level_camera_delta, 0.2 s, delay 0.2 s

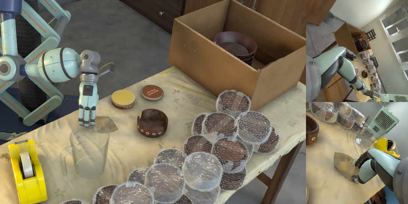R -129 1045 1081, 0 100 -3, -1 -3 -100, 33, tips 15 27 124, 21 75 126, 4 75 125, -13 76 122. L -65 697 1681, -2 12 -99, -92 -39 -3, 96, tips 15 12 123, 21 -106 124, 4 -106 125, -13 -107 122. Camera 1061, 6 66 75, 100 -9 0

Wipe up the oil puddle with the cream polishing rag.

R503502511500500500512t501490501m500500500r500501501 L500500499
